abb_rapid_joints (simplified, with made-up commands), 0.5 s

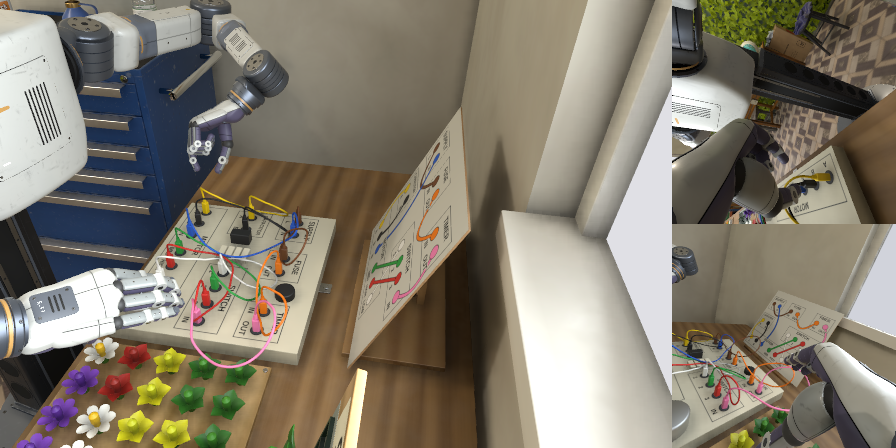R joints 15 64 -7 120 108 -52 -15, 463 -207 188, 4 56 -83, 67 60 44, 96, tips 15 -12 123, 21 106 124, 4 106 125, -13 107 122, -28 104 102. L joints 74 80 -81 124 136 -83 -129, 305 228 128, 9 -50 -86, 93 36 -11, 16, tips 15 -25 124, 15 -68 125, 6 -44 74, -10 -40 66, -21 -39 59. Torso joints 617. Base. Camera 850 -546 661, -26 76 -60, 94 34 2
T_ROB_R: MoveAbsJ [14.7,64.5,-7.3,119.6,108.1,-51.5,-14.9], v10, fine, tool0;
T_ROB_R: g_MoveTo 96.0;
T_ROB_R: Set_thumb [14.9,-12.1,123.1];
T_ROB_R: Set_index [21.1,105.7,124.2];
T_ROB_R: Set_middle [4.0,106.4,125.3];
T_ROB_R: Set_ring [-12.5,106.7,121.6];
T_ROB_R: Set_little [-28.1,104.4,102.2];
T_ROB_L: MoveAbsJ [73.7,80.3,-80.9,123.9,135.6,-83.1,-129.2], v10, fine, tool0;
T_ROB_L: g_MoveTo 15.9;
T_ROB_L: Set_thumb [15.2,-25.0,124.3];
T_ROB_L: Set_index [15.4,-68.3,125.2];
T_ROB_L: Set_middle [6.5,-43.5,74.4];
T_ROB_L: Set_ring [-10.0,-40.1,66.0];
T_ROB_L: Set_little [-21.2,-39.1,59.5];
Set_torso [616.6];
Set_base [0.0,0.0,0.0];

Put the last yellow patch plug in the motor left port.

T_ROB_R: MoveAbsJ [14.6,64.4,-7.3,119.6,108.1,-51.5,-14.9], v10, fine, tool0;
T_ROB_R: Set_thumb [14.9,-12.0,123.1];
T_ROB_R: Set_index [21.1,105.6,124.2];
T_ROB_R: Set_ring [-12.6,106.7,121.6];
T_ROB_L: MoveAbsJ [85.6,78.3,-78.8,117.3,132.6,-102.8,-119.6], v200, fine, tool0;
T_ROB_L: g_MoveTo 35.4;
T_ROB_L: Set_thumb [15.2,-12.1,124.3];
T_ROB_L: Set_index [15.4,-82.3,125.2];
T_ROB_L: Set_middle [6.5,-43.2,74.5];
T_ROB_L: Set_little [-20.8,-39.0,59.5];
